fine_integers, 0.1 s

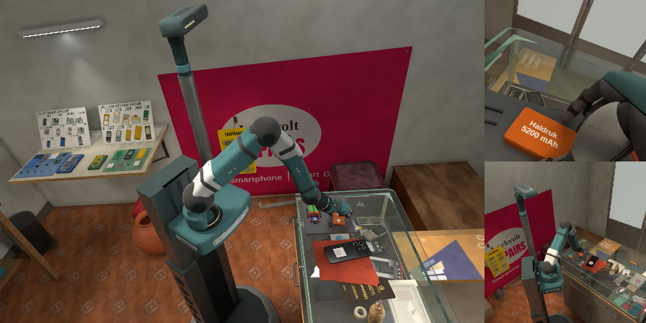R 416 429 1027, -12 34 -93, 93 38 1, 34, tips 15 13 125, 15 80 126, 7 44 74. Base. Camera 732 -439 2043, -55 57 -61, 78 61 -13
41579,42899,102661,-15774,-23480,-3089,3379,1502,1280,12462,1518,7952,12577,660,4364,7416,0,0,0

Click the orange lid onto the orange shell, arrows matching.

41578,42898,102438,-15622,-23695,-2949,2744,1519,1717,12460,1517,7515,12574,661,4368,7450,1,0,0
